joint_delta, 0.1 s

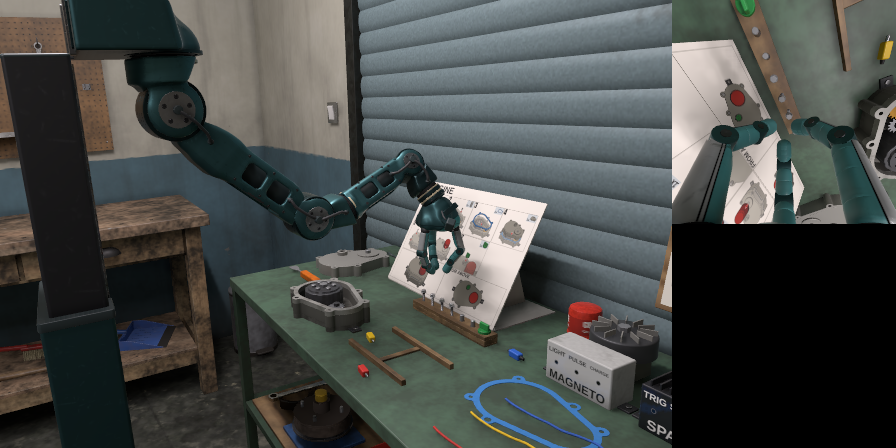R joints -1 42 73 -31 -88 -134, 630 -47 122, 0 0 -100, -62 78 0, 21, tips 0 -19 152, 16 9 152, -16 9 152. Torso joints 721. Base. Camera -109 -996 520, 44 87 -24, 89 -46 -5

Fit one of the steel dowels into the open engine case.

R550499469495526514501i500500500m500500500
